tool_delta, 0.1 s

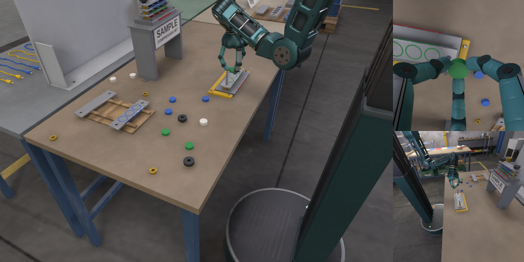R 135 514 980, 0 100 -1, -71 -1 -70, 24, tips 0 -21 152, 18 10 152, -17 10 153. Base. Camera 1442, -1 65 76, 100 2 0

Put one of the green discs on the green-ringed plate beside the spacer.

R468449499501499518485t500505498i493495496m507495496 B500500500
